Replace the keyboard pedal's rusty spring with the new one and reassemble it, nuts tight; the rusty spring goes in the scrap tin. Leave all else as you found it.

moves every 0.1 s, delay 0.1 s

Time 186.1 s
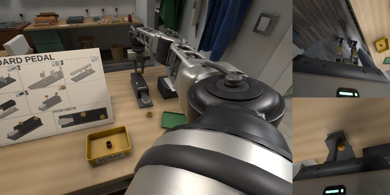C540 R491597418500600500598500522026e520539351 L409536231500600500549500587110e410495160 E439540

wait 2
R500500500500523500500
R500500500500546500500
R500500500500555500500
R500500500500556500500
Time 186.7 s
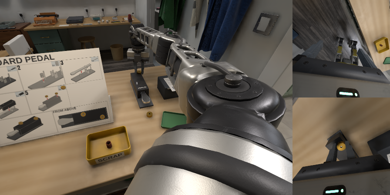C540 R491597418500600500598500479026e520539351 L409536231500600500549500587110e410495160 E439540

R500500500500556500500
R500500500500556500500
R500500500500556500500
R500500500500556500500
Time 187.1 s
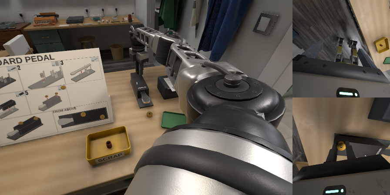C540 R491597418500600500551500414026e520539351 L409536231500600500549500587110e410495160 E439540

R500500500500556500500
R500500500500556500500
R500500500500556500500
R500500500500556500500
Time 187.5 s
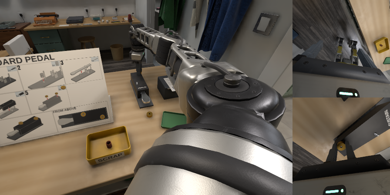C540 R492597418500600500471500404026e520539351 L409536231500600500549500587110e410495160 E439540

R500500500500556500500
R500500500500556500500
R500500500500556500500
R500500500500555500500
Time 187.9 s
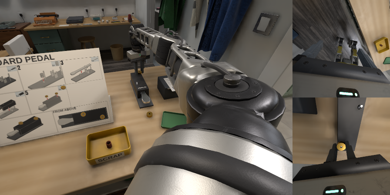C540 R491597418500600500410500457026e520540351 L409536231500600500549500587110e410495160 E439540

R500500500500555500500
R500500500500556500500
R500500500500556500500
R500500500500556500500
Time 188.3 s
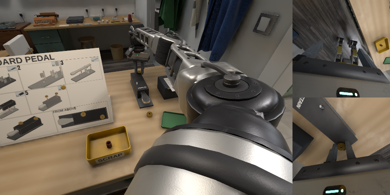C540 R491597418500600500411500546026e519540351 L409536231500600500549500587110e410495160 E439540

R500500500500556500500
R500500500500556500500
R500500500500556500500
R500500500500556500500
